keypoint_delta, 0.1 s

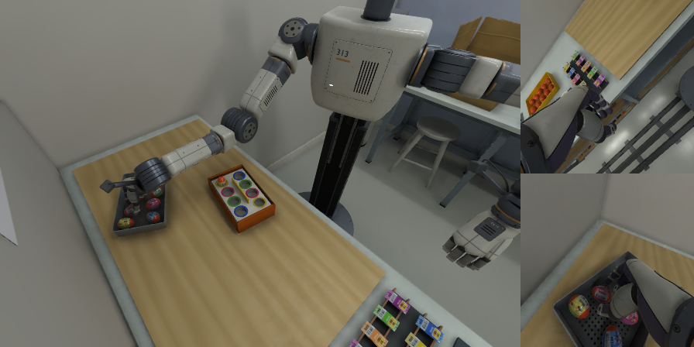R -401 643 477, -27 94 -22, -63 0 77, 26, tips 15 19 124, 15 75 126, 6 44 74, -10 40 66, -21 39 60. L 491 549 294, 28 95 15, 83 -31 46, 18, tips 15 -30 124, 21 -63 126, 4 -63 125, -13 -64 122, -28 -66 109. Base. Camera 688, 1 71 70, 100 -2 0

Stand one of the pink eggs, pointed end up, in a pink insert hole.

R501508500491500509507500490t500508500i500494500m500500499r500500500l499500499 L500500500504499502496501498t500500500i500500500m500501500r500500500l500500500 B500500500
